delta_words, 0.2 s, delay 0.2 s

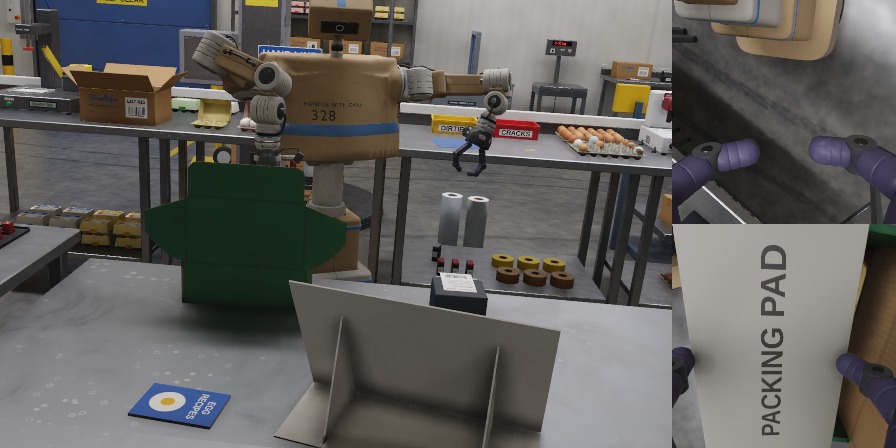R -142 483 1655, 2 100 -3, 8 -3 -100, 98, tips 0 -70 145, 0 45 147. L 422 482 2131, -35 93 -14, 81 37 45, 30, tips 0 24 130, 0 -23 130. Base. Camera 693, 2 30 95, 100 -6 0

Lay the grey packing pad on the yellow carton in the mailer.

R left 34 down 47 near 33 cw 7 tipleft 1 close 15t500509502i500487499 L left 1t500500500i500500500 B500500500
